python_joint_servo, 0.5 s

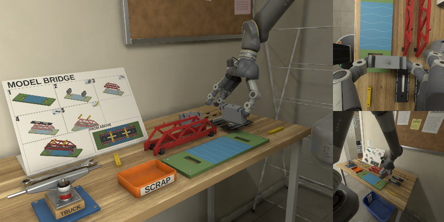R joints 46 19 32 121 1 55 -37, 491 -28 119, 4 37 -93, 100 -7 2, 83, tips 0 -57 176, 30 95 176, 0 49 178, -30 107 171. Torso joints 793. Camera -58 759 370, 73 -63 -27, -66 -75 -4
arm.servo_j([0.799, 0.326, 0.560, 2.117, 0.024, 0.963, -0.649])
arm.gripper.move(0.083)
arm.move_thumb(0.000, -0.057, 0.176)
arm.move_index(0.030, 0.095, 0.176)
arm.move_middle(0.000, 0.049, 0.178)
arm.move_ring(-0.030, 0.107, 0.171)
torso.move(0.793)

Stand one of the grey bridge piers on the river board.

arm.servo_j([0.934, 0.370, 0.591, 2.250, 0.192, 0.925, -0.886])
arm.gripper.move(0.068)
arm.move_thumb(0.000, -0.033, 0.174)
arm.move_index(0.030, 0.096, 0.175)
arm.move_middle(0.000, 0.014, 0.171)
arm.move_ring(-0.030, 0.109, 0.170)
